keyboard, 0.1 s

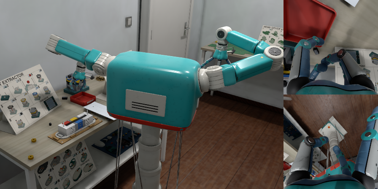R 454 553 1575, 0 100 0, -32 0 -95, 19, tips 0 -16 123, 93 0 111, 0 16 123, -96 0 108. L -395 797 1802, -21 97 -8, 57 5 -82, 0, tips 0 -18 99, 28 0 123, 0 -19 87, -28 0 123. Base. Camera 912, 2 41 91, 100 -4 0

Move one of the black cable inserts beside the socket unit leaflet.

L> a15 f1 w7 i3 q8 j1
